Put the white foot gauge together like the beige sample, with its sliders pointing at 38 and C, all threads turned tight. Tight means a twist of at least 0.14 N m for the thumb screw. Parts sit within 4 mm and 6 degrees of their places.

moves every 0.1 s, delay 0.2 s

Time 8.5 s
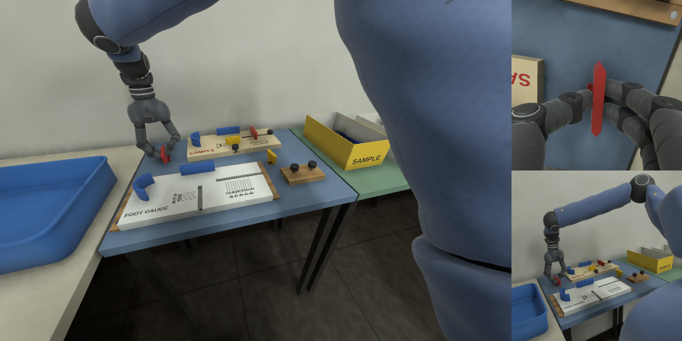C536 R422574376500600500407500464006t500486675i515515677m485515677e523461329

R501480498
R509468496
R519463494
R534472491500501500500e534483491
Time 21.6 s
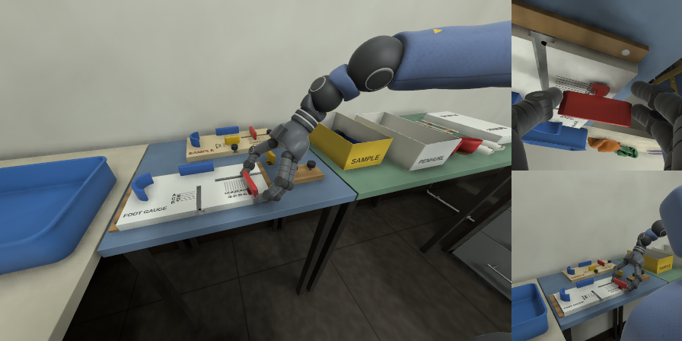C536 R501572331440576476547509412082t500447677i515550678m485554678e658498308

Rt500496500i500504500m500503500
Rt500495500i500505500m500504500
Rt500490500i500511500m500509500
Ri500510500m500506500
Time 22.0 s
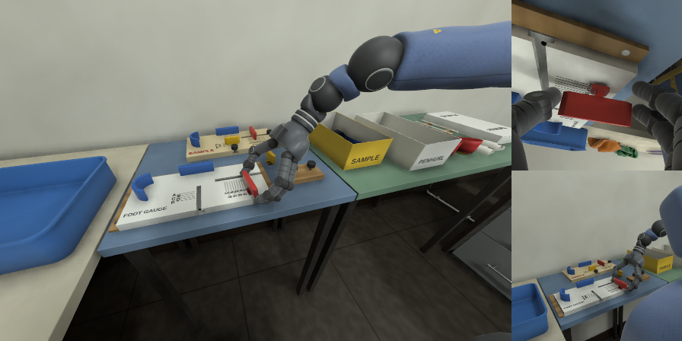C536 R501572331440576476547509412087t500445677i515552678m485557678e658498308

hold
hold
hold
hold
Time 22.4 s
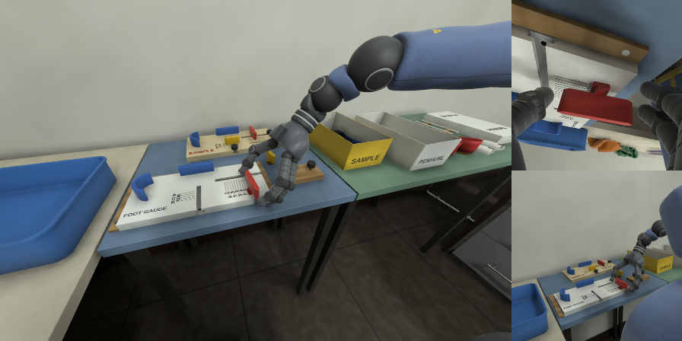C536 R501572331440576476547509412104t500436677i515562678m485563678e658498308

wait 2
R499496499
R499493499
R500487499501500499500
R499481499501500498500e498488493
R498477499502500495500
